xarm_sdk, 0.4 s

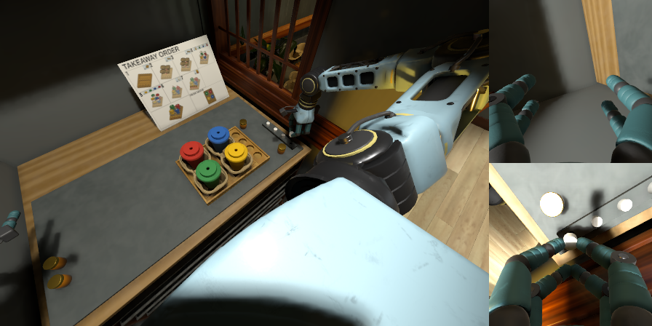R 299 -553 951, 0 0 -100, 81 -59 1, 11, tips 19 -13 130, 19 14 132, -19 6 128, -19 -5 128. L 573 245 1129, 91 -28 -30, -23 27 -94, 83, tips 19 50 131, 19 -49 131, -19 -50 131, -19 50 131. Base. Head -45 57. Camera 101 -51 1476, 39 -39 -84, -71 -71 0
right.set_servo_cartesian([299.3, -552.7, 950.5, 179.7, 0.0, 53.9])
right.set_gripper_position(83)
right.move_thumb(18.6, -13.3, 130.4)
right.move_index(18.6, 13.8, 131.5)
right.move_middle(-18.6, 5.6, 127.8)
right.move_ring(-18.6, -5.2, 128.0)
left.set_servo_cartesian([572.9, 245.0, 1129.3, -107.9, 10.3, -110.2])
left.set_gripper_position(633)
left.move_thumb(18.6, 50.2, 130.7)
left.move_index(18.6, -49.2, 130.9)
left.move_middle(-18.6, -50.0, 130.7)
left.move_ring(-18.6, 49.7, 131.1)
base.move(0.0, 0.0, 0.0)
head.move(-45.0, 56.9)

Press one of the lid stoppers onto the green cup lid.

right.set_servo_cartesian([347.4, -443.3, 994.6, 180.3, -0.1, 54.4])
right.set_gripper_position(0)
right.move_thumb(18.5, 2.2, 123.0)
right.move_index(18.6, -13.1, 117.6)
right.move_middle(-18.6, -9.0, 119.1)
right.move_ring(-18.6, 9.5, 119.1)
left.set_servo_cartesian([573.6, 245.3, 1129.0, -107.9, 10.1, -110.2])
left.move_thumb(18.6, 50.7, 130.7)
left.move_ring(-18.6, 49.8, 131.0)
head.move(-44.9, 56.9)
